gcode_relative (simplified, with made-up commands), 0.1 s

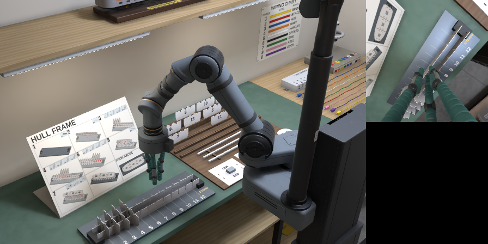R 404 334 105, 0 -1 -100, -23 -97 1, 18. Base. Camera -616 1095 1125, 64 -56 -53, -65 -76 1

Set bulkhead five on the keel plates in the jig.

G91 G1 X5.1 Y-23.9 Z0.6 A-0.3 B-0.2 C-3.3 S17.5
